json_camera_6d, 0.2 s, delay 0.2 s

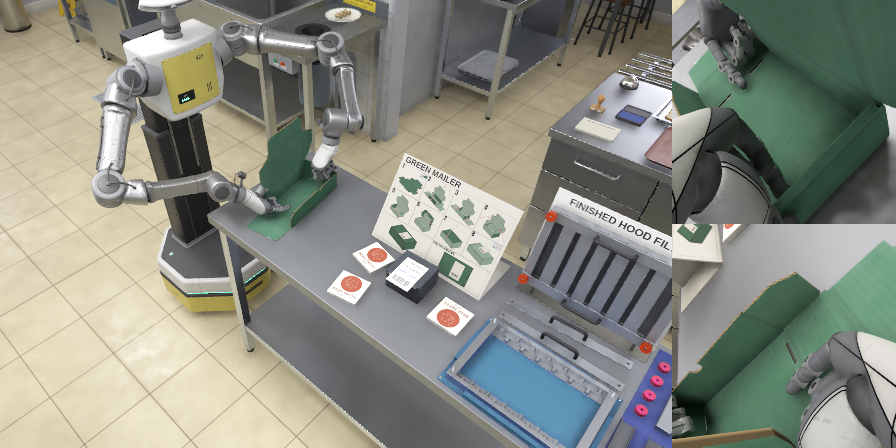R -200 -106 1877, 60 -37 71, 51 86 1, 60, tips 10 -2 134, 16 102 135, 7 47 80, -10 44 72. L -35 -177 1959, 26 57 78, 65 -70 30, 7, tips 17 -31 121, 20 -58 119, 7 -49 68, -11 -46 60. Base. Camera 1245, -1 -73 -68
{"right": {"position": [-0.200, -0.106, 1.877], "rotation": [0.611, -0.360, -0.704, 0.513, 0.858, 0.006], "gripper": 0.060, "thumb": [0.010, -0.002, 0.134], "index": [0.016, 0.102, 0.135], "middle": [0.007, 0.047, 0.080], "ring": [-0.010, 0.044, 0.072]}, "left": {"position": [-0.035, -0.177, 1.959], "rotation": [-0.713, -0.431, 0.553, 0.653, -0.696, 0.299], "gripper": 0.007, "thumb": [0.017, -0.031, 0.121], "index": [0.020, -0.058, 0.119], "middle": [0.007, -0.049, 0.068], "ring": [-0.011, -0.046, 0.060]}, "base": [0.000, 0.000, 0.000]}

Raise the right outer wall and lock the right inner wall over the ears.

{"right": {"position": [-0.202, -0.092, 1.894], "rotation": [0.642, -0.304, -0.704, 0.485, 0.872, 0.066], "gripper": 0.075, "thumb": [0.010, -0.001, 0.135], "index": [0.002, 0.133, 0.121], "middle": [0.007, 0.047, 0.080], "ring": [-0.010, 0.046, 0.075]}, "left": {"position": [-0.038, -0.171, 1.959], "rotation": [-0.754, -0.417, 0.508, 0.645, -0.621, 0.447], "gripper": 0.000, "thumb": [0.019, -0.058, 0.111], "index": [0.023, -0.046, 0.111], "middle": [0.007, -0.049, 0.068], "ring": [-0.011, -0.046, 0.061]}, "base": [0.000, 0.000, 0.000]}
